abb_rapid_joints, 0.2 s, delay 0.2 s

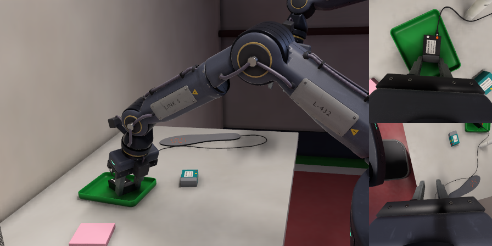R joints 32 -6 29 109 2 64 -97, 380 -221 974, 21 31 -93, 98 -1 21, 30. L joints -16 59 -17 63 6 39 152, 693 90 781, 37 -21 -91, -50 -87 0, 41. Torso joints 385. Camera 197 892 1241, 37 -88 -31, -93 -37 -6
T_ROB_R: MoveAbsJ [31.9,-6.0,29.3,109.2,2.3,64.0,-96.6], vmax, fine, tool0;
T_ROB_R: g_MoveTo 29.6;
T_ROB_L: MoveAbsJ [-16.2,58.7,-16.6,62.6,6.3,39.4,152.0], vmax, fine, tool0;
T_ROB_L: g_MoveTo 41.0;
Set_torso [385.4];

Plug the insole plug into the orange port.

T_ROB_L: MoveAbsJ [-16.3,58.7,-16.6,62.6,6.2,39.5,152.1], vmax, fine, tool0;
T_ROB_L: g_MoveTo 58.0;
